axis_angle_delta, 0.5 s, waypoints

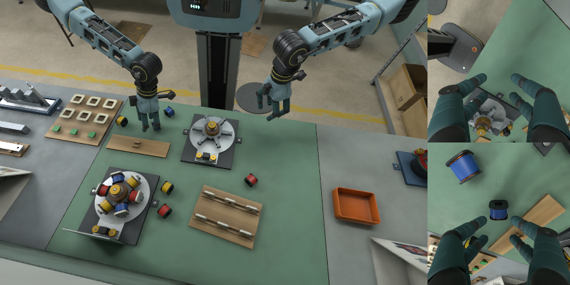R 434 -167 51, 14 -20 -97, 82 58 0, 37, tips 19 -27 131, 19 27 131, -19 27 131, -19 -27 131. L 354 245 116, 0 0 -100, 82 58 0, 38, tips 19 27 131, 19 -27 131, -19 -27 131, -19 27 131. Base. Camera 839 146 647, -52 -10 -85, -19 98 0

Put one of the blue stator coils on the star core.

right position: 0.0 0.0 -2.1; rotation: 0.14 -0.85 -0.51 0.4; gripper: 2.6; thumb: 0.0 0.7 -0.1; index: 0.0 -0.9 -0.2; middle: 0.0 -0.9 -0.2; ring: 0.0 0.9 -0.2
left position: 0.0 0.1 0.0; rotation: -0.97 -0.21 0.15 0.3; gripper: 3.9; thumb: 0.0 0.0 0.0; index: 0.0 0.0 0.0; middle: 0.0 0.0 0.0; ring: 0.0 0.1 -0.1
base: 0.0 0.0 0.0
